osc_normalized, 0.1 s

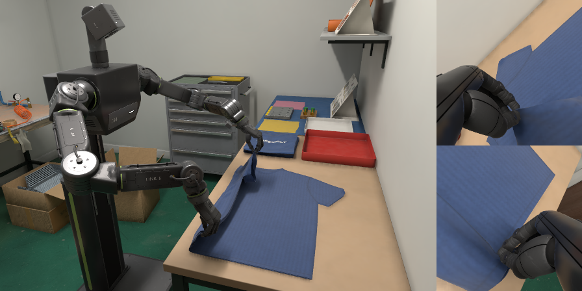R 547 -256 882, -32 0 -95, 95 0 -32, 0, tips 14 43 101, 19 48 106, 3 44 105, -11 40 102, -23 41 92. L 601 215 966, 4 0 -100, -100 0 -4, 0, tips 14 -38 102, 18 -49 105, 4 -47 104, -10 -44 102, -23 -46 92. Base. Camera 855 -1033 1496, -29 88 -37, 95 31 -2

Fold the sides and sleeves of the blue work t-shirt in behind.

[0.027, 0.003, -0.026, 0.001, 0.020, -0.002, 1.00, 0.000, 0.000, 0.000, 0.000, 0.000, 0.000, 0.000, 0.000, 0.000, 0.000, 0.000, 0.000, 0.000, 0.000, 0.000, 0.064, -0.004, -0.063, 0.000, 0.000, 0.000, 0.99, 0.000, 0.000, 0.000, 0.000, 0.000, 0.000, 0.000, 0.000, 0.000, 0.000, 0.000, 0.000, 0.000, 0.000, 0.000, 0.000, 0.000, 0.000]
